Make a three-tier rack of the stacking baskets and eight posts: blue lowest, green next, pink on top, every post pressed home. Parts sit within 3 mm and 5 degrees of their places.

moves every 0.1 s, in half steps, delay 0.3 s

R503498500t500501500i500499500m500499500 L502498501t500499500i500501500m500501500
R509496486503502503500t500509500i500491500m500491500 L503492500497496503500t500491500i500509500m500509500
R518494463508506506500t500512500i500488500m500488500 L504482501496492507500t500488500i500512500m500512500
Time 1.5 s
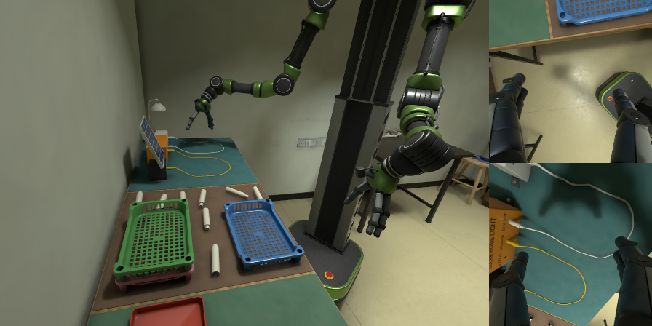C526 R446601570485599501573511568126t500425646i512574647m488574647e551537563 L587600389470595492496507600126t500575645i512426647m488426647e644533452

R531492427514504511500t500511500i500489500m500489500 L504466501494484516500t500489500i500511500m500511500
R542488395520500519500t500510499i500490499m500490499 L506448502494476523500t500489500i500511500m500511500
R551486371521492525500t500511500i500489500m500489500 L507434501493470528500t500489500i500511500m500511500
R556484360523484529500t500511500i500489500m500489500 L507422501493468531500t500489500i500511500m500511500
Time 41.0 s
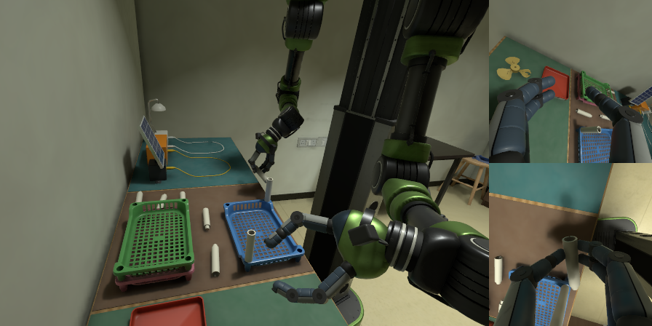C526 R521608468480598509583513554014t500485644i512516646m488517646e555548558 L516571315411545505479450584046t500532645i512469647m488469647e596565379

R526450437501454526500
R528450425499456527500
R532450414496458530500
R538452397493462532500t500522490m500479491
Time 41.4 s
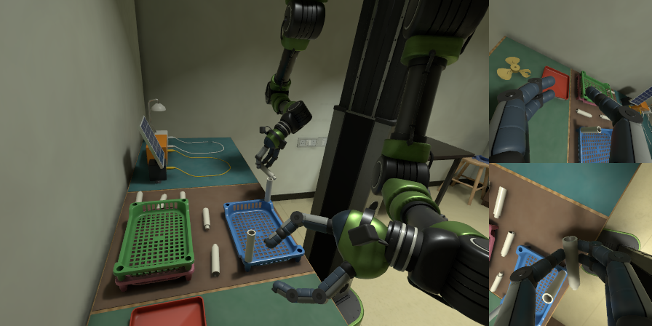C526 R523600461466594505565520574014t500485644i512516646m488517646e541549556 L516571315411545505479450584046t500532645i512469647m488469647e596565379

R543456384492466535500
R546462374492472540500
R546470368494476542500
R547480366497480545500
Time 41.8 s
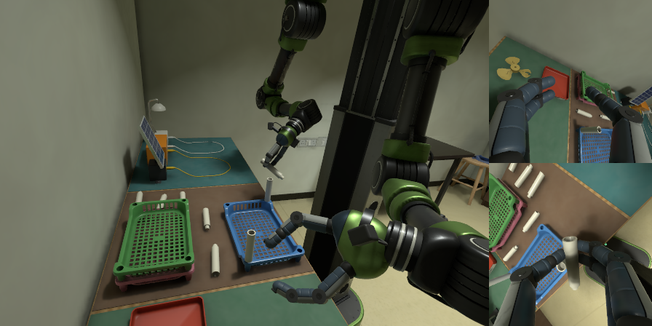C526 R527593448452587494542529586014t500485644i512516646m488517646e531554547 L516571315411545505479450584046t500532645i512469647m488469647e596565379

R545488367499482546500
R543496373502484547500
R539504382506486549500
R535512394511486548500
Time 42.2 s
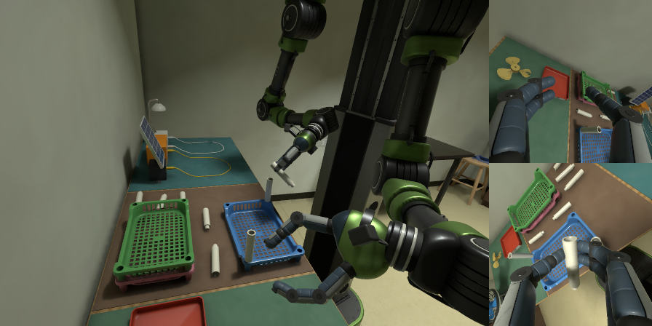C526 R534587427435574484522539589014t500485644i512516646m488516646e534563528 L516571315411545505479450584046t500532645i512469647m488469647e596565379

R532518403513486547500
R529524413515486548500
R526528420518486546500
R523530428520486545500
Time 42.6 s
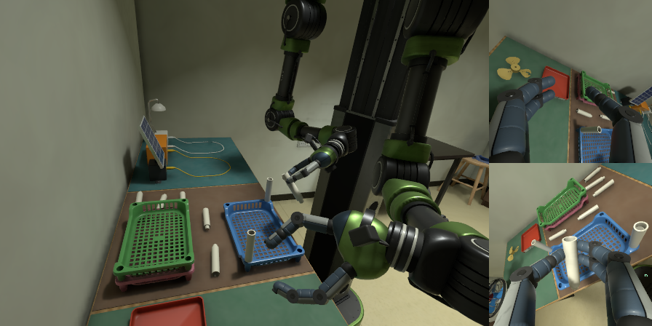C526 R540587408419555480504540592014t500485644i512516646m488516646e543568510 L517571315411545505479450584046t500532645i512469647m488469647e596565379

R521534433521484543500
R517536438521484543500
R515540444523482542500
R514542448524482540500
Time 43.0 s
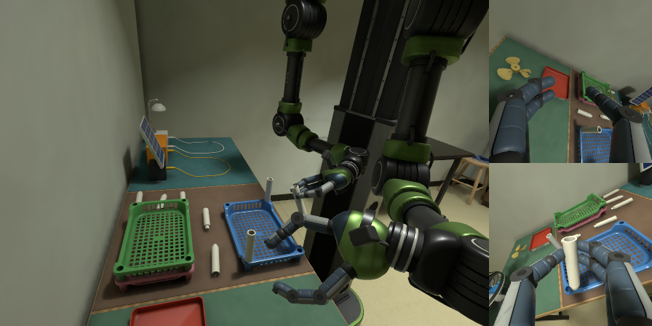C526 R544591394409535478488530595014t500485644i512516646m488516646e550569498 L517571315411545505479450584046t500532645i512469647m488469647e596565379

R514544454525482538500
R510546465521484531500
R508544477515488522500
R504532489
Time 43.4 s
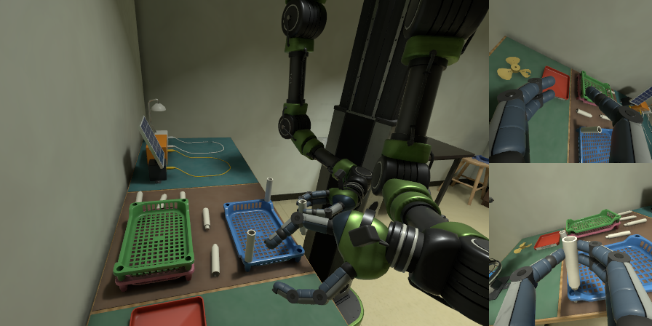C526 R546597384405515473475514596014t500485644i512516646m488516646e555568489 L517571315411545505479450584046t500532645i512469647m488469647e596565379

hold
hold
hold
hold
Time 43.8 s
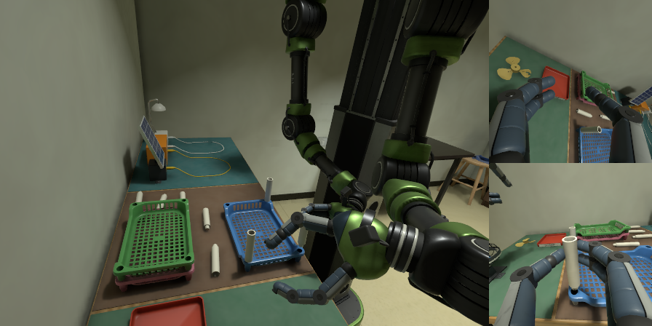C526 R548603379406504467467501594014t500485644i512516646m488516646e557567484 L517571315411545505479450584046t500532645i512469647m488469647e596565379

R499502502
R499506502497500501500
R500508500
R499510502
R501510503
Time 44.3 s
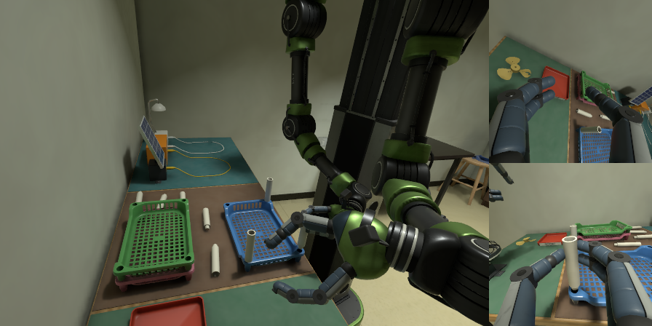C526 R548604379406504466466500594014t500485644i512516646m488516646e558567484 L517571315411545505479450584046t500532645i512469647m488469647e596565379

R501514503t500521490m500478490
R501516503
R501520503
R501522503
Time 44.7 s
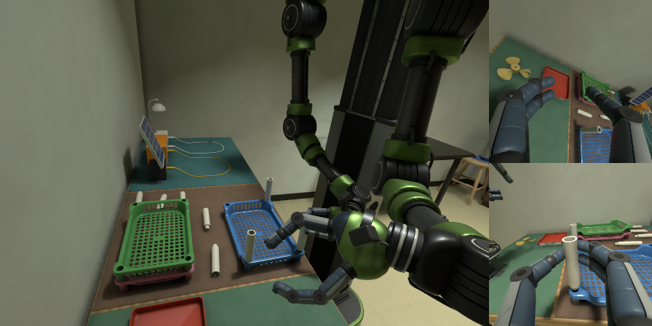C526 R548606378406503466466501594014t500485644i512516646m488516646e558567483 L517571315411545505479450584046t500532645i512469647m488469647e596565379

R501524503
R501524503
R499528504
R499526504t500523488i500479491m500481492
